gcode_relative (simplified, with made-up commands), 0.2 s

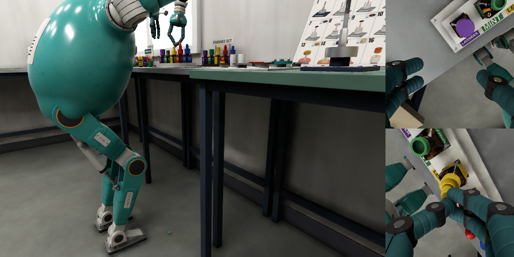R 404 -9 983, -20 2 -98, 85 -50 -19, 0, tips 0 -1 143, 12 5 147, -12 5 145. L 380 170 1037, 0 0 -100, -64 -77 0, 60, tips 0 40 146, 12 -37 147, -12 -38 147. Base. Camera -270 -1100 883, 56 78 -28, 81 -58 -2

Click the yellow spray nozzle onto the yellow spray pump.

T1 G91 G1 X-0.6 Y0.8 Z-0.9 A-0.5 B0.6 C-6.8 S0.0
T2 G91 G1 X0.0 Y0.0 Z0.0 A0.0 B0.0 C0.0 S60.2
